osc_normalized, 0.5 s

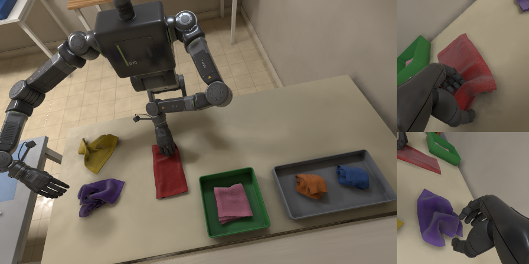R 520 -419 127, 14 21 -97, 53 81 26, 39, tips 15 20 124, 21 74 125, 4 74 125, -12 75 121, -28 77 109. L 371 13 18, 9 1 -100, -99 -7 -9, 51, tips 15 -14 124, 21 -80 125, 4 -80 125, -13 -79 121, -28 -82 110. Base. Camera 824 210 910, -50 -2 -87, 14 99 -10

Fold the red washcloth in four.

[0.002, 0.000, -0.001, 0.000, 0.000, 0.000, 0.19, 0.000, 0.000, 0.000, 0.000, 0.000, 0.000, 0.000, 0.000, 0.000, 0.000, 0.000, 0.000, 0.000, 0.000, 0.000, 0.041, 0.001, -0.006, 0.007, -0.012, -0.001, 1.00, 0.013, -0.199, -0.047, -0.002, 0.140, -0.023, 0.006, 0.103, -0.013, 0.000, 0.057, 0.000, 0.001, 0.051, -0.003, 0.000, 0.000, 0.000]
